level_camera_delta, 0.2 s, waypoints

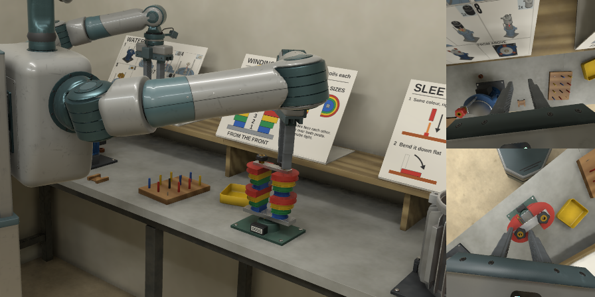R 184 499 1552, 0 100 0, -12 0 99, 42. L -217 444 2083, 0 100 0, 81 0 -59, 42. Base. Camera 707, 1 29 96, 100 -5 0

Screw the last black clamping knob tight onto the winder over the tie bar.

R498475492500500500500 L500500500500500500500 B500500500
